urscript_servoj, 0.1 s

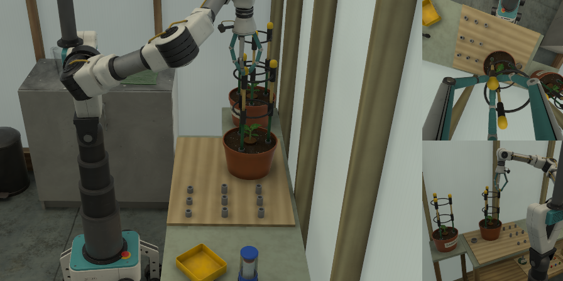R joints 120 30 -93 93 115 -98 -6, 571 -94 1269, 3 2 -100, 33 94 3, 21, tips 0 -15 198, 13 9 198, -17 10 198. Torso joints 423. Base. Camera 255 -1845 2074, 10 85 -52, 99 -11 0
servoj([2.0930, 0.5296, -1.6248, 1.6308, 2.0026, -1.7181, -0.1085])
rq_move(224)
set_thumb([0.000, -0.015, 0.198])
set_index([0.013, 0.009, 0.198])
set_middle([-0.017, 0.010, 0.198])
set_torso([0.423])
set_base([0.000, 0.000, 0.0000])

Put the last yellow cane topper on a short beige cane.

servoj([2.0919, 0.5266, -1.6241, 1.6265, 2.0084, -1.7259, -0.1087])
rq_move(222)
set_thumb([0.000, -0.016, 0.198])
set_index([0.014, 0.009, 0.198])
set_middle([-0.019, 0.010, 0.198])
